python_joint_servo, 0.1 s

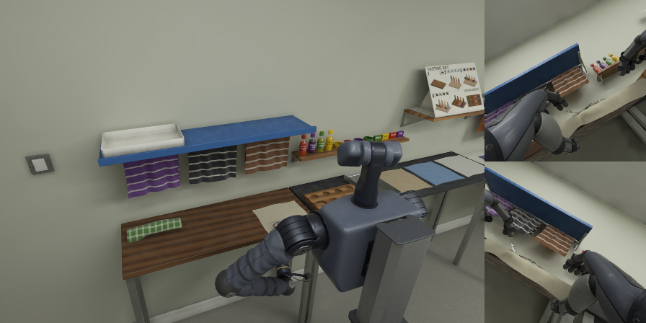R joints 37 37 -113 101 -91 -95 123, 415 -83 841, 94 27 -20, 19 6 98, 66, tips 15 7 125, 21 87 126, 4 87 125, -12 88 122, -27 88 109. L joints 23 41 -95 103 -99 -87 124, 410 103 842, 96 -21 -20, -19 3 -98, 66, tips 15 -6 125, 24 -87 126, 6 -88 125, -10 -41 66, -21 -39 60. Torso joints 682. Base. Camera -568 616 1816, 84 -29 -45, -32 -95 -1
right.servo_j([0.647, 0.641, -1.973, 1.769, -1.596, -1.661, 2.154])
right.gripper.move(0.066)
right.move_thumb(0.015, 0.007, 0.125)
right.move_index(0.021, 0.087, 0.126)
right.move_middle(0.004, 0.087, 0.125)
right.move_ring(-0.012, 0.088, 0.122)
right.move_little(-0.027, 0.088, 0.109)
left.servo_j([0.393, 0.713, -1.660, 1.791, -1.735, -1.517, 2.156])
left.gripper.move(0.066)
left.move_thumb(0.015, -0.006, 0.125)
left.move_index(0.024, -0.087, 0.126)
left.move_middle(0.006, -0.088, 0.125)
left.move_ring(-0.010, -0.041, 0.066)
left.move_little(-0.021, -0.039, 0.060)
torso.move(0.682)
base.move(0.000, 0.000, 0.000)

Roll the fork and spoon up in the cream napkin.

right.servo_j([0.658, 0.633, -1.960, 1.752, -1.579, -1.643, 2.168])
right.move_thumb(0.015, 0.006, 0.125)
right.move_middle(0.004, 0.088, 0.126)
right.move_little(-0.028, 0.090, 0.110)
left.servo_j([0.406, 0.704, -1.646, 1.768, -1.723, -1.507, 2.164])
left.move_middle(0.006, -0.088, 0.126)
